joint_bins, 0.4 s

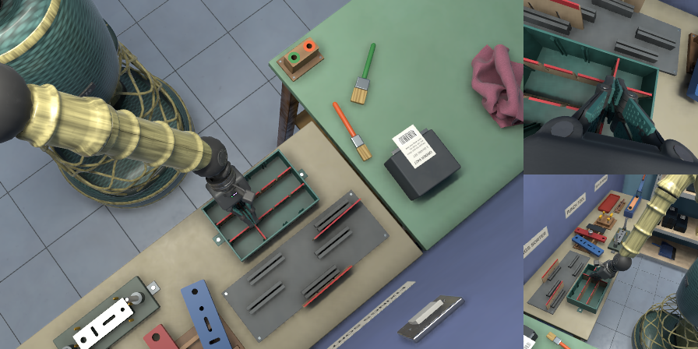R joints 147 -10 31 120 85 30 127, 680 45 63, 56 -10 -83, -17 -98 0, 2. Torso joints 583. Camera 813 -39 1343, -13 14 -98, 75 67 -1

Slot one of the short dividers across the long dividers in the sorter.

128 128 128 129 127 128 129 32 128
